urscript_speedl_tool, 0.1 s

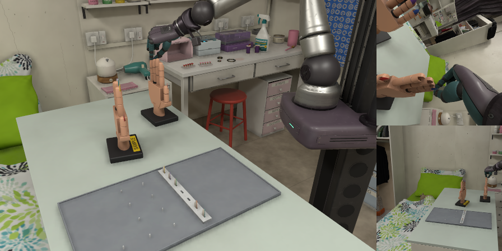R -126 296 1111, -34 84 43, -92 -22 -31, 0, tips 14 37 125, 16 54 126, 7 45 63, -10 43 56, -22 41 51. Base. Camera 528, 0 46 89, 100 0 0

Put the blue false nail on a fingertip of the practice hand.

speedl(in_tool([0.000, 0.000, 0.000, 0.00, 0.00, 0.00]), a=5)
rq_move(232)
set_thumb([-0.003, 0.011, 0.003])
set_index([0.000, 0.000, 0.000])
set_middle([0.000, -0.011, 0.012])
set_ring([0.000, -0.006, 0.021])
set_little([0.000, -0.005, 0.020])
set_base([0.000, 0.000, 0.00])
